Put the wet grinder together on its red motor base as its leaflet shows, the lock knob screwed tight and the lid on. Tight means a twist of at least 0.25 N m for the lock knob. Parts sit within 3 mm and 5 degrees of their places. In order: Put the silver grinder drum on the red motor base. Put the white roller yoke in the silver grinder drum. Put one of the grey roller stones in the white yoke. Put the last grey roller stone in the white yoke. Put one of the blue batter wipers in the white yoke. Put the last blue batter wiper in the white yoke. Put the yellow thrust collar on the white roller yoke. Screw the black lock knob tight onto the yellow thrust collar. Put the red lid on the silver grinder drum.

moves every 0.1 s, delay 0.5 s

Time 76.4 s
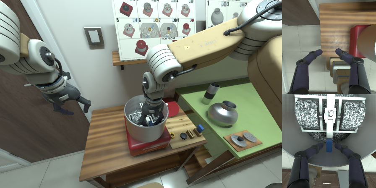C538 R512594316501600500596499528031t500476646i500523647e562501307 L437571314492597523596502527035t500526646i500474647e409487256 E486538

R548484514505501499500
R552493516506501499500
R553500517506501498500
R552503516506501498500
R552507514505501498500
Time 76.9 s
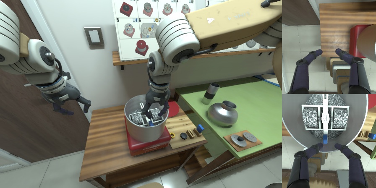C538 R520578319501600505596498527031t500476646i500523647e571492301 L437570314492597523596502527035t500526646i500474647e409487256 E486538

R552511512506501499500e539512491
R551516511506501499500
R550520509506501499500
R548526507505501498500
R545529505506501498500
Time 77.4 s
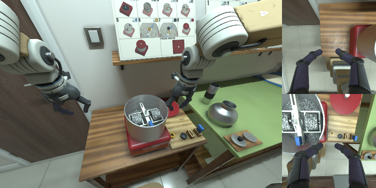C538 R547578328502599515597494525031t500476646i500523647e593494297 L437570314492597523596502527035t500526646i500474647e409487256 E486538

R543533503506501498500
R540535502505501499500
R537538500505501499500e531544488
R536540499505501499500e529549485
R533541499505500499500e525547482
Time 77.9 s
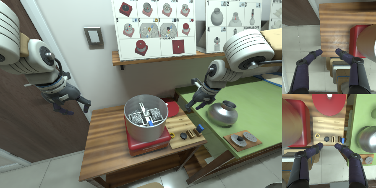C538 R572590333504597524597491523031t500476646i500523647e613506292 L437570314492597523596502527035t500526646i500474647e409487256 E486538

R528539499504500499500e519542483
R516530499503501499500e510527490
R506523499e503515498
R500512500
hold
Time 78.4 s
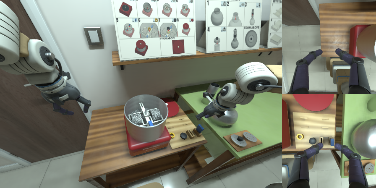C538 R591610334505595531597488521031t500476646i500523647e629528284 L437570314492597523596502527035t500526646i500474647e408487256 E486538

R499498499
hold
R499499499
R499504499
R499509499
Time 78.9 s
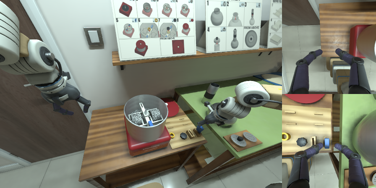C538 R595621334506594533597487520031t500476646i500523647e631536282 L437571314492597523596502527035t500526646i500474647e408487256 E486538

R499514499
R499516499501499500500
R499515499e499508501
R499512499e499509501
R499506498
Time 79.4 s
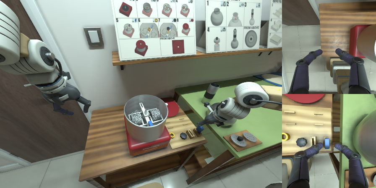C538 R595623334506594533597487520031t500476646i500523647e631537282 L437571314492597523596502527035t500526646i500474647e408487256 E486538

hold
R499498499
hold
hold
hold
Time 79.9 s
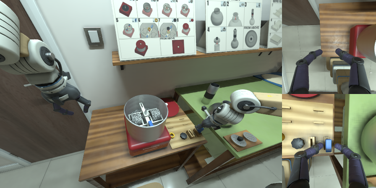C538 R595631334506594533597487521031t500476646i500523647e631540283 L437570314492597523596502527035t500526646i500474647e408487256 E486538

R499498499
R498498499
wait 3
R501498499498498507500t500504500i500495500
R501498499496496513500
R501497500497496511500t500504500i500495500
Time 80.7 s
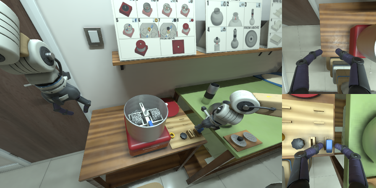C538 R595631334506594534597487521031t500476646i500523647e630540283 L437571314492597523596502527035t500526646i500474647e408487256 E486538

R500497500500498505500t500504500i500494500
Rt500504500i500495500
Rt500504501i500495500
Rt500504501i500494500
Rt500505500i500494500
R500497499t500503498i500494497
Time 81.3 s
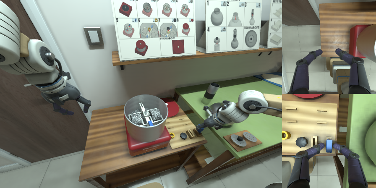C538 R595630334493595530597500525022t500480646i500519647e634541277 L437570314492597523596502527035t500526646i500474647e408487256 E486538

R500489499t500508496i500487494
R499478499t500513494i500481490
R496467498
R492459499t500514494i500481491
R483454499500500500500
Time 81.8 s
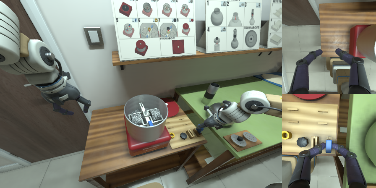C538 R595630334492595531597500525012t500485647i500514648e634541277 L437571314492597523596502527035t500526646i500474647e408487256 E486538

R475450499501499500500
R470448499
R468446499501500500500e485472523
R467447499501500500500e483463521
R468449499501499500500e480457517
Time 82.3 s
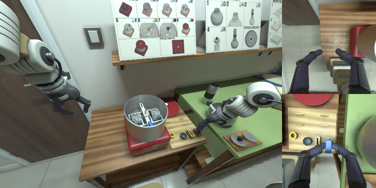C538 R593616334492595531597500525010t500485646i500512646e634538276 L437570314492597523596502527035t500526646i500474647e408487256 E486538

R465451500501499500500e475451514
R461454502e470447511
R456458504502500501500e464446508
R453463505502499501500e461451507
R450470507502499501500e457461511
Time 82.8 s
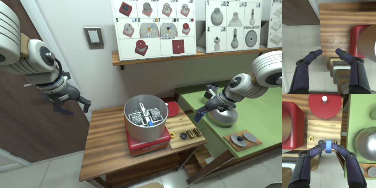C538 R578591334491594534597500526010t500485646i500512646e627523285 L437570314492597523596502527035t500526646i500474647e408487256 E486538

R447476509502499501500
R444482511503499501500
R442488511503499501500
R441493512503499501500
R443496512503499501500
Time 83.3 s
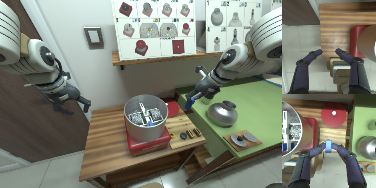C538 R557570337490593536596500527010t500485646i500512646e609498289 L437571314492597523596502527035t500526646i500474647e409487256 E486538

R443498513503499501500e446497511
R444501513503499502500e447501508
R449510512503499501500
R457519510503499501500
R475523506503499501500
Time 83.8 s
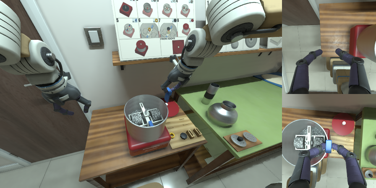C538 R528564343489591540596499528010t500485646i500512646e583491298 L437571314492597523596502527035t500526646i500474647e409487256 E486538

R492522502
R502518500e501514511
R503513499
R501508499
R500505499
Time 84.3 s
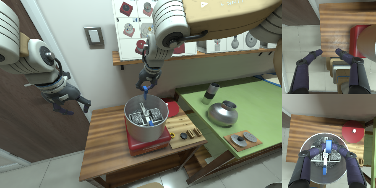C538 R503569349488590543596499529010t500485646i500512646e560494302 L437570314492597523596502527035t500526646i500474647e409487256 E486538

R500503499
R501502499
hold
hold
hold
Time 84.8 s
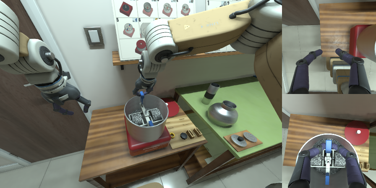C538 R502577350487589544596499530010t500485646i500512646e560498305 L437570314492597523596502527035t500526646i500474647e409487256 E486538

hold
hold
R502499499
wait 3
R500501499
R500503499
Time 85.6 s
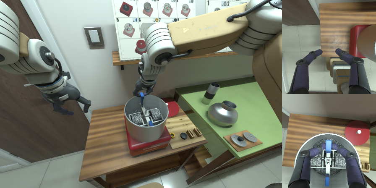C538 R502578350487589544595499530010t500485646i500512646e561498305 L437570314492597523596502527035t500526646i500474647e409487256 E486538

R500503499
R500502499
R501501499
R501502498
R501503498i500482492
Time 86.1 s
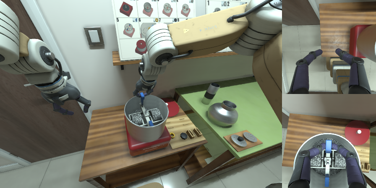C538 R502579350487589544595499530010t500485646i500512646e561499306 L437570314492597523596502527035t500526646i500474647e409487256 E486538

R501504498
hold
hold
hold
R500502501497499500500
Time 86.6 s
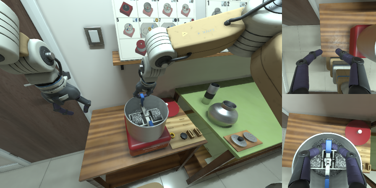C538 R502581350487589544596499530010t500485646i500512646e560500306 L437570314492597523596502527035t500526646i500474647e409487256 E486538

R500506503494499499500
R500509504492499499500
R500512503493500499500
R500516502495501499500
R501519501
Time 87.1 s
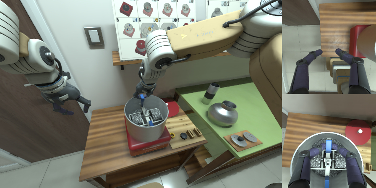C538 R502582350487590543595499530010t500485646i500512646e560501307 L437570314492597523596502527035t500526646i500474647e409487256 E486538

R501520500499502500500
R502518499500502500500
R501511499
hold
hold
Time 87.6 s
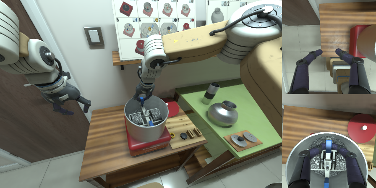C538 R502590352489594533595501530010t500485646i500512646e558506310 L437570314492597523596502527035t500526646i500474647e409487256 E486538

R501498498
hold
hold
R501498499500501500500
R502498499500502500500
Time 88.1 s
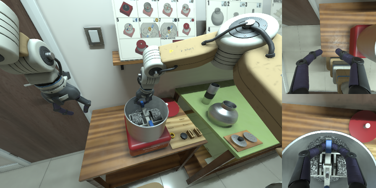C538 R502595352490594533596500528010t500485646i500512646e557509311 L437570314492597523596502527035t500526646i500474647e409487256 E486538

hold
hold
hold
Rt500507498i500491497
Rt500501500i500499500
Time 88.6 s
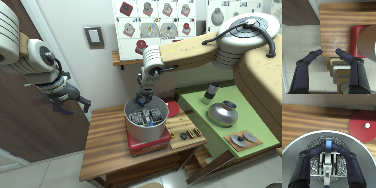C538 R503595352490594533596501527010t500485646i500512646e557509311 L437570314492597523596502527035t500526646i500474647e409487256 E486538

Rt500498500i500502500
Rt500496500i500504500
Rt500491499i500510499
Rt500491500
Rt500496500i500507500
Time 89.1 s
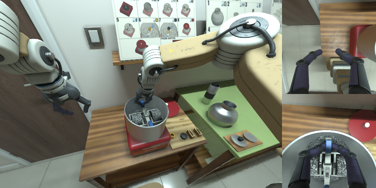C538 R503595352490594533596501527011t500485646i500513647e557509311 L437570314492597523596502527035t500526646i500474647e409487256 E486538

hold
hold
hold
R500489499t500494500i500506500
R501478499500501500500t500490500i500510500
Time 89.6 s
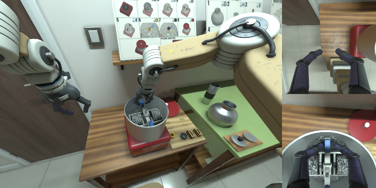C538 R503595352490594533596500527031t500475646i500523646e557509311 L437570314492597523596502527035t500526646i500474647e409487256 E486538

R504466497499504501500
R510460494497508502500i500505500
R526464489495513502500t500499500
R541476483493517502500
R551488479492519502500e539488493
R553495477492520502500e541489490
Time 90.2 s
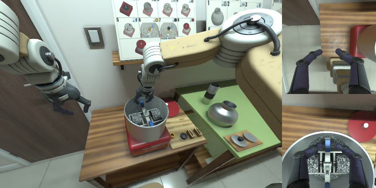C538 R503590352490594533597501526044t500469646i500530647e558505309 L437570314492597523596502527035t500526646i500474647e409487256 E486538

R553498477492520502500e542494490
R554500477492520502500e544500490
R554503477491520502500e543500487
R551508477491520502500e539503487
R546520479491521501500
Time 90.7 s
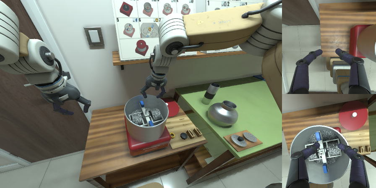C538 R520577345494596526600506500049t500466646i500533647e575497304 L437570314492597523596502527035t500526646i500474647e409487256 E486538

R537533482492520501500
R522545489493517500500
R509552494495514500500
R499555497496512499500
R495554498497510499500
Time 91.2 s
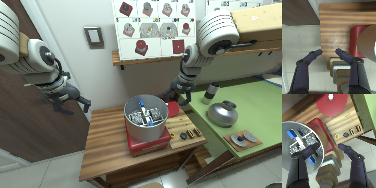C538 R546579333496599515593509464049t500467646i500533647e597499298 L437570314492597523596502527035t500526646i500474647e409487256 E486538

R494555499497510500500
R494555500498510500500e490541519
R494553500498509500500e487544517
R495549500498507500500e487537513
R497539499e490528508
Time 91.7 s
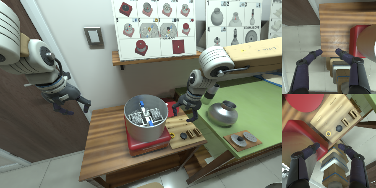C538 R554605329499600505580504440049t500467646i500533647e598514307 L437571314492597523596502527035t500526646i500474647e409487256 E486538

R499526499501501500500e496521505
R499512499e498513502
hold
hold
hold
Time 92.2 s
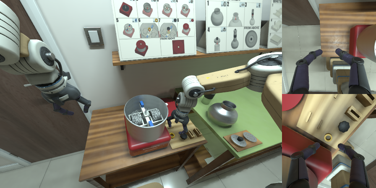C538 R552632329500600499570499429049t500467646i500533647e592532314 L437571314492597523596502527035t500526646i500474647e409487256 E486538

R500499499
hold
R499499499
hold
hold
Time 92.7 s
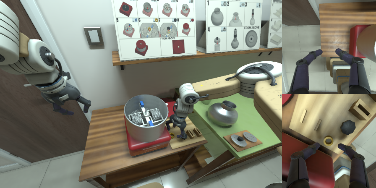C538 R552637330500600500570500428049t500467646i500533647e592535314 L437570314492597523596502527035t500526646i500474647e409487256 E486538

hold
R500507499
R500515499
R499519499
R499517499
R499511499501501501500e500513500
hold
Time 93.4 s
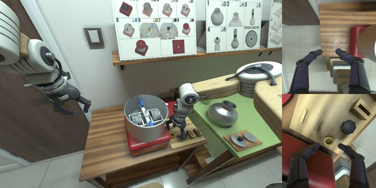C538 R551638330500600500570500428049t500467646i500533647e592536315 L437570314492597523596502527035t500526646i500474647e409487256 E486538

hold
R500498499500500500500
hold
hold
hold
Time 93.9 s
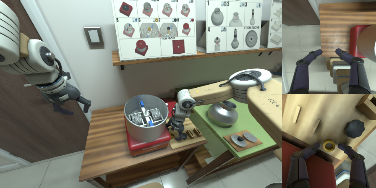C538 R551646330500600500569500428049t500467646i500533647e591542315 L437571314492597523596502527035t500526646i500474647e409487256 E486538

hold
R499498499
hold
R499498499
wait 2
Rt500512500i500488500
hold
Rt500512500i500488500
Rt500503499i500495499
Rt500505498i500491497
Rt500509496i500485494
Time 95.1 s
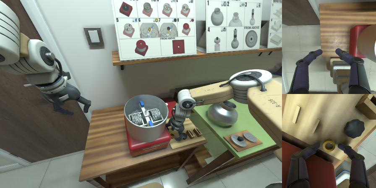C538 R551646330500600500569500428049t500467646i500533647e591542315 L437571314492597523596502527035t500526646i500474647e409487256 E486538

Rt500511496i500485494
Rt500512497i500484495
hold
hold
hold
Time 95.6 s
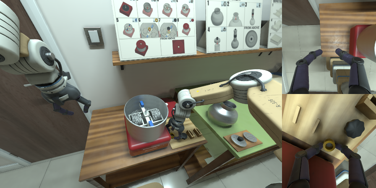C538 R551646330500600500569500428029t500477646i500523646e591542315 L437571314492597523596502527035t500526646i500474647e409487256 E486538

R500488499
R500476499
R499461499
R499452498
R500444499
R500440499
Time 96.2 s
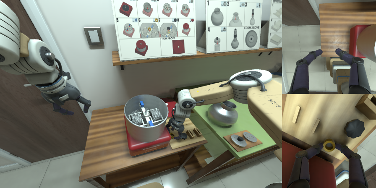C538 R551645330500600500569500428027t500478646i500523646e592541315 L437571314492597523596502527035t500526646i500474647e409487256 E486538

R500439499e502464491
R499439499e499457488
R499439499e497456486
R497439499e493456484
R490441499e485456484
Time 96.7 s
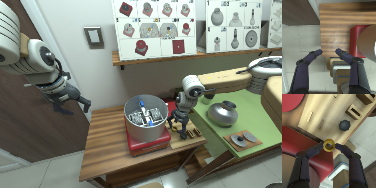C538 R551621330499600501569501428027t500478646i500523646e596527312 L437571314492597523596502527035t500526646i500474647e409487256 E486538

R481445501e475459486
R466455502e463469494
R453469503e454481502
R445483504
R442492505
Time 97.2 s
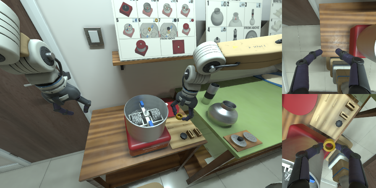C538 R550591330499600501569501428027t500478646i500523646e595505304 L437571314492597523596502527035t500526646i500474647e409487256 E486538

R442498504
R443502504
R455513502
R471523502
R486527501501500501500
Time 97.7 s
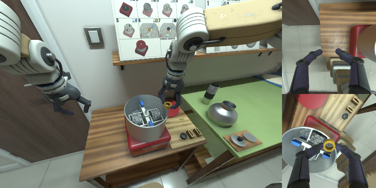C538 R527577332500600500569500428027t500478646i500523646e573496304 L437571314492597523596502527035t500526646i500474647e409487256 E486538

R496524500
R501513499
hold
hold
hold
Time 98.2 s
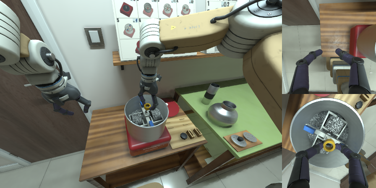C538 R507585334500600500569500428027t500478646i500523646e554502306 L437571314492597523596502527035t500526646i500474647e409487256 E486538

hold
hold
R502500499
hold
hold
hold
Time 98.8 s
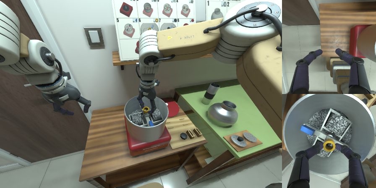C538 R507588334500600500569501428027t500478646i500523646e554504308 L437571314492597523596502527035t500526646i500474647e409487256 E486538

R501501499
R501503498500500501500
R501506498
R501508499
R501508499
R501507499
R501504498
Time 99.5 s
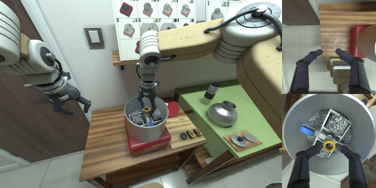C538 R507589334500600500569501428027t500478646i500523646e555505308 L437571314492597523596502527035t500526646i500474647e409487256 E486538

hold
hold
hold
R501499499t500506498i500492498
Rt500501500i500500501
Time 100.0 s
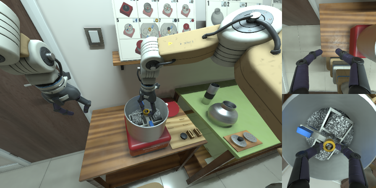C538 R507593334499600500569501428027t500478646i500523646e555507310 L437571314492597523596502527035t500526646i500474647e409487256 E486538

Rt500498500i500502500
Rt500496500i500504500
Rt500491499i500509499
Rt500491500
Rt500495500i500505500
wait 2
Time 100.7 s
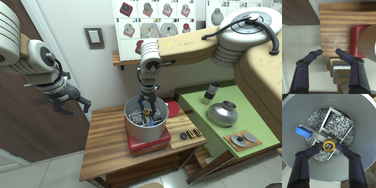C538 R507594334499600500569501428032t500475646i500525647e555507310 L437571314492597523596502527035t500526646i500474647e409487256 E486538

hold
R500489499t500505500i500495500
R501478497501498500500
R503467490501487500500t500505500i500495500
R505463483500474499500t500501500i500498500
R507468477500462499500t500510498i500487497e508473482
R508480473500456499500t500502500i500498500e510478484
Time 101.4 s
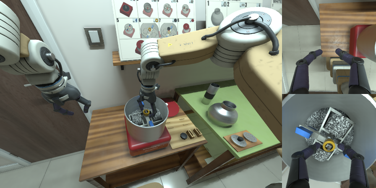C538 R507594334499600500569501428047t500468646i500532647e555506309 L437571314492597523596502527035t500526646i500474647e409487256 E486538

R509501472500453499500t500509498i500488497e511489493
R509519473499454499500t500497501i500504501e509500501
R508532477499461499500
R506536481499469500500
R503530489500483500500i500503501
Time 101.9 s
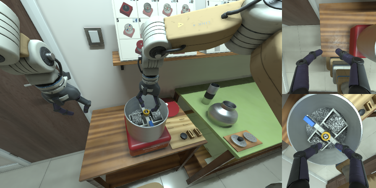C538 R509579327499600501592501460028t500477645i500522645e560494302 L437571314492597523596502527035t500526646i500474647e409487256 E486538

R501522495500494500500
R500512498
hold
hold
hold
